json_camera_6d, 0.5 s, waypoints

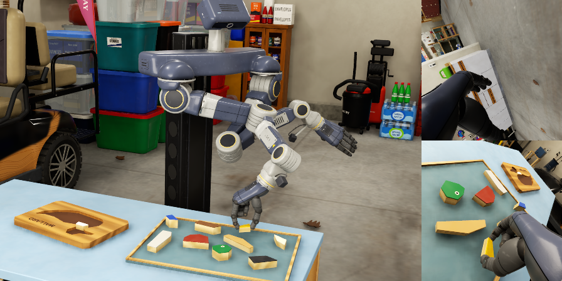R 102 254 1647, -3 97 25, -100 -2 -5, 16, tips 15 24 124, 15 68 125, 6 44 68, -10 40 61, -21 40 55. L 499 20 2136, 52 33 78, -62 -48 62, 96, tips 15 12 123, 21 -106 124, 4 -106 125, -13 -107 122, -28 -104 102. Base. Camera 706, 3 -97 -25
{"right": {"position": [0.102, 0.254, 1.647], "rotation": [0.046, 0.253, -0.966, -0.998, -0.022, -0.054], "gripper": 0.016, "thumb": [0.015, 0.024, 0.124], "index": [0.015, 0.068, 0.125], "middle": [0.006, 0.044, 0.068], "ring": [-0.010, 0.040, 0.061], "little": [-0.021, 0.040, 0.055]}, "left": {"position": [0.499, 0.020, 2.136], "rotation": [-0.587, 0.808, 0.047, -0.618, -0.484, 0.620], "gripper": 0.096, "thumb": [0.015, 0.012, 0.123], "index": [0.021, -0.106, 0.124], "middle": [0.004, -0.106, 0.125], "ring": [-0.013, -0.107, 0.122], "little": [-0.028, -0.104, 0.102]}, "base": [0.000, 0.000, 0.000]}

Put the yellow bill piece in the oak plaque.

{"right": {"position": [0.012, 0.229, 1.617], "rotation": [0.490, 0.237, -0.839, -0.871, 0.098, -0.481], "gripper": 0.001, "thumb": [0.016, 0.036, 0.122], "index": [0.017, 0.057, 0.123], "middle": [0.007, 0.044, 0.065], "ring": [-0.010, 0.042, 0.057], "little": [-0.021, 0.041, 0.053]}, "left": {"position": [0.499, 0.019, 2.136], "rotation": [-0.586, 0.809, 0.047, -0.618, -0.484, 0.620], "gripper": 0.096, "thumb": [0.015, 0.012, 0.123], "index": [0.021, -0.106, 0.124], "middle": [0.004, -0.106, 0.125], "ring": [-0.013, -0.107, 0.122], "little": [-0.028, -0.104, 0.102]}, "base": [0.000, 0.000, 0.000]}
